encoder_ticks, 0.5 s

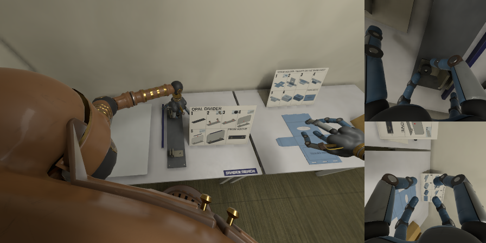R joints 98 53 -88 122 70 -56 30, 665 -400 352, 71 41 -57, 71 -41 58, 65, tips 0 -42 179, 42 0 178, 0 42 179, -42 0 179. L joints 61 56 -100 89 56 -81 38, 652 336 42, 0 -1 -100, -100 -6 0, 43, tips 0 31 179, 132 0 168, 0 -32 179, -133 0 168. Torso joints 541. Base. Head 26 57. Camera 99 29 922, 48 24 -84, 44 -90 0
3162,2647,1042,3431,2846,1412,2394,65,0,-42,179,42,0,178,0,42,179,-42,0,179,2736,2688,905,3065,2685,1132,2481,43,0,31,179,132,0,168,0,-32,179,-133,0,168,541,0,0,2048,2342,2701

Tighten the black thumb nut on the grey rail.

3162,2647,1042,3430,2846,1413,2393,65,0,-42,179,42,0,178,0,42,179,-42,0,179,2751,2609,982,3065,2611,1066,2893,42,0,31,179,146,0,158,0,-31,179,-146,0,158,542,0,0,2048,2342,2701
